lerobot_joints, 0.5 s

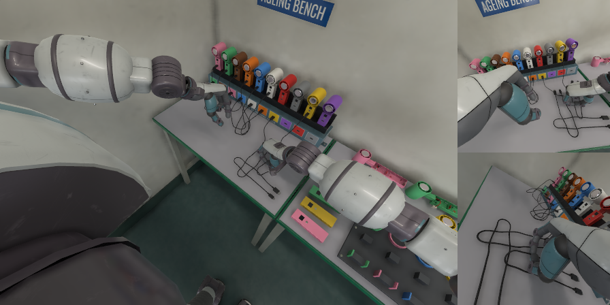R joints 62 25 -87 98 33 -43 32, 581 145 13, 5 7 -100, 60 79 9, 0, tips 26 46 133, 34 61 135, 9 55 79. L joints 55 87 -67 128 50 -36 66, 524 332 226, 3 -35 -94, -100 -3 -2, 12, tips 21 -35 153, 23 -81 155, 9 -54 92. Torso joints 554. Base. Camera 108 39 743, 47 31 -82, 54 -84 0
{"right_j1.pos": 62.2, "right_j2.pos": 25.3, "right_j3.pos": -87.4, "right_j4.pos": 97.5, "right_j5.pos": 32.8, "right_j6.pos": -43.4, "right_j7.pos": 32.0, "right_grip.pos": 0, "right_thumb_x.pos": 25.8, "right_thumb_y.pos": 45.9, "right_thumb_z.pos": 132.9, "right_index_x.pos": 33.5, "right_index_y.pos": 61.1, "right_index_z.pos": 134.7, "right_middle_x.pos": 8.7, "right_middle_y.pos": 55.2, "right_middle_z.pos": 79.2, "left_j1.pos": 55.0, "left_j2.pos": 86.7, "left_j3.pos": -66.9, "left_j4.pos": 128.0, "left_j5.pos": 50.4, "left_j6.pos": -36.0, "left_j7.pos": 65.8, "left_grip.pos": 10, "left_thumb_x.pos": 21.3, "left_thumb_y.pos": -35.2, "left_thumb_z.pos": 152.9, "left_index_x.pos": 23.0, "left_index_y.pos": -80.8, "left_index_z.pos": 155.2, "left_middle_x.pos": 9.0, "left_middle_y.pos": -54.0, "left_middle_z.pos": 92.5, "t1.pos": 554.2, "forward.pos": 0.0, "left.pos": 0.0, "turn_left.pos": 0.0}

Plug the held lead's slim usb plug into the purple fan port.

{"right_j1.pos": 58.8, "right_j2.pos": 27.3, "right_j3.pos": -83.1, "right_j4.pos": 109.6, "right_j5.pos": 24.8, "right_j6.pos": -54.9, "right_j7.pos": 44.8, "right_grip.pos": 0, "right_thumb_x.pos": 25.2, "right_thumb_y.pos": 56.0, "right_thumb_z.pos": 128.0, "right_index_x.pos": 30.5, "right_index_y.pos": 53.0, "right_index_z.pos": 129.5, "right_middle_x.pos": 8.7, "right_middle_y.pos": 55.2, "right_middle_z.pos": 79.4, "left_j1.pos": 54.9, "left_j2.pos": 86.6, "left_j3.pos": -67.0, "left_j4.pos": 127.9, "left_j5.pos": 50.3, "left_j6.pos": -35.9, "left_j7.pos": 65.8, "left_grip.pos": 10, "left_thumb_x.pos": 21.5, "left_thumb_y.pos": -35.3, "left_thumb_z.pos": 152.9, "left_index_x.pos": 22.7, "left_index_y.pos": -80.6, "left_index_z.pos": 155.1, "left_middle_x.pos": 8.9, "left_middle_y.pos": -54.0, "left_middle_z.pos": 92.6, "t1.pos": 554.5, "forward.pos": 0.0, "left.pos": 0.0, "turn_left.pos": 0.0}
